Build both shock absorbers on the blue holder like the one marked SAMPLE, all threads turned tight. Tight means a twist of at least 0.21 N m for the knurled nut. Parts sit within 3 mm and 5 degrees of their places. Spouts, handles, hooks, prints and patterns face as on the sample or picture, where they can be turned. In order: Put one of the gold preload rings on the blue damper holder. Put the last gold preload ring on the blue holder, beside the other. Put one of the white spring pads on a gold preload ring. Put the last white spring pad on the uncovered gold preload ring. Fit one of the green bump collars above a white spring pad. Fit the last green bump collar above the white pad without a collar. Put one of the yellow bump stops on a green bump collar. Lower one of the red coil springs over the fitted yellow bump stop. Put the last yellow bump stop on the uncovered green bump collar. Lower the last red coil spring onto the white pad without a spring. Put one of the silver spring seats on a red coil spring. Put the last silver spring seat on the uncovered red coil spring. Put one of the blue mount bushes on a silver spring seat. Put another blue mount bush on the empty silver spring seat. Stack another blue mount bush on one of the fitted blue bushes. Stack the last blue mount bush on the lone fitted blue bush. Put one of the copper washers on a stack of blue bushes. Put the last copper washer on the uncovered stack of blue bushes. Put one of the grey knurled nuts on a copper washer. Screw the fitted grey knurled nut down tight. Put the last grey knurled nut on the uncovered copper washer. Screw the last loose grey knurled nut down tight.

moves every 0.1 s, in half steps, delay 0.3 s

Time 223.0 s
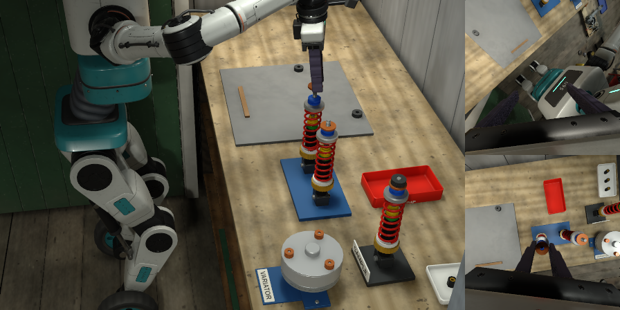C538 R550711587513599498484500401034e477661553 L470664697478591464463458417128e441637771

R500518500500500498500
R500520500
R500520500
R500518500
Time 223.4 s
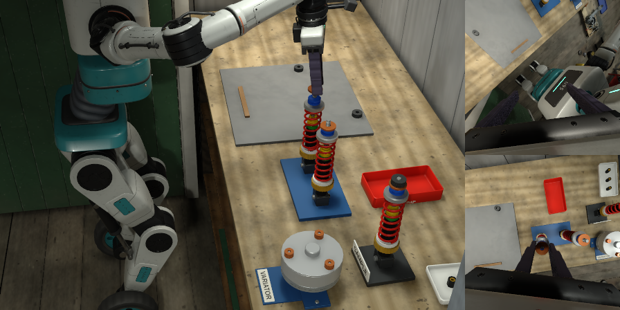C538 R550713587514599498484500401034e477662552 L470664697478591464463458417128e441637771

R500514500
hold
hold
R500502500500500500518
